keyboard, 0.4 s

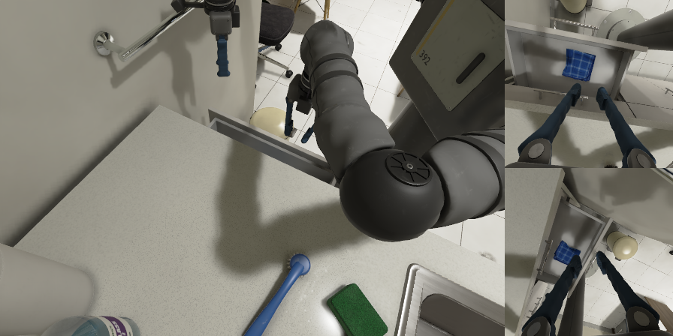R -58 467 606, 0 100 0, -13 0 99, 32. L 151 545 442, -2 100 -3, 88 1 -47, 33. Camera 1471, 4 86 51, 100 -5 0

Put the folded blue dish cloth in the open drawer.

L> d7 r22 s1 i1
